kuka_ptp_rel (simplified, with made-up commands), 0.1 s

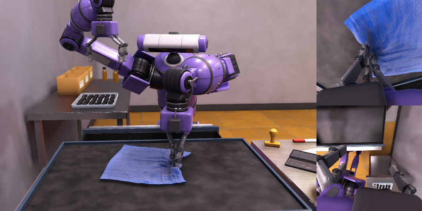R joints 167 94 -90 110 -51 115 -122, 420 -248 384, 0 0 -100, 0 -100 0, 128. L joints 133 41 -98 45 113 -88 29, 774 93 129, 0 0 -100, -1 -100 0, 0. Torso joints 349. Camera 1583 181 521, -95 -17 -26, -18 98 0

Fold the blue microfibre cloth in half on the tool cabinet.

R: GRIP(128.0)
L: PTP_REL {A1 0.13, A2 -0.12, A3 0.08, A4 -0.30, A5 -0.01, A6 -0.22, A7 -0.11}
L: GRIP(7.1)
